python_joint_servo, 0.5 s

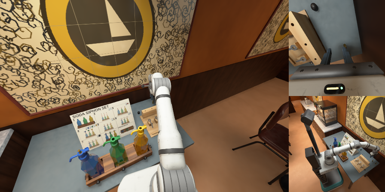R joints 14 65 55 0 60 -98, 760 -169 870, 0 0 -100, 99 -11 0, 34. Torso joints 538. Base. Camera 5 126 1578, 73 -21 -65, -28 -96 0
arm.servo_j([0.239, 1.132, 0.956, 0.005, 1.049, -1.703])
arm.gripper.move(0.034)
torso.move(0.538)
base.move(0.000, 0.000, 0.000)

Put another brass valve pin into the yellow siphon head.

arm.servo_j([0.272, 1.387, 0.560, -0.005, 1.183, -1.732])
